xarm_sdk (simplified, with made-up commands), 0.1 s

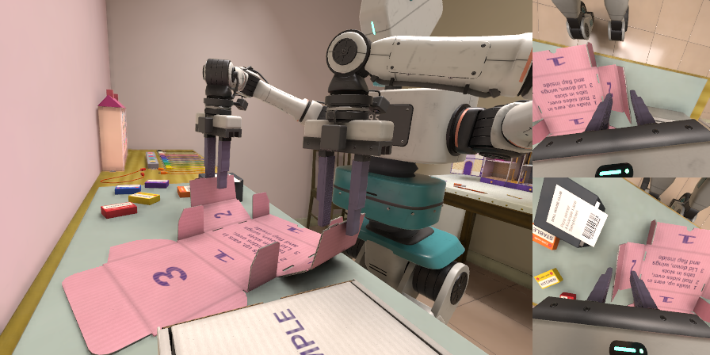R 483 -192 911, 0 -4 -100, -18 98 -4, 42. L 420 154 911, -1 3 -100, -18 98 3, 42. Base. Camera 767 433 1072, -56 -80 -21, -82 56 6
right.set_servo_cartesian([482.9, -191.8, 910.6, -178.0, -0.4, -169.7])
right.set_gripper_position(279)
left.set_servo_cartesian([419.8, 154.0, 911.4, 178.1, -0.1, -169.7])
left.set_gripper_position(279)
base.move(0.0, 0.0, 0.0)

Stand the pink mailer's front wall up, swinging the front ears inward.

right.set_servo_cartesian([482.9, -191.8, 912.6, -178.0, -0.4, -169.7])
left.set_servo_cartesian([419.7, 153.9, 912.9, 178.0, -0.1, -169.7])
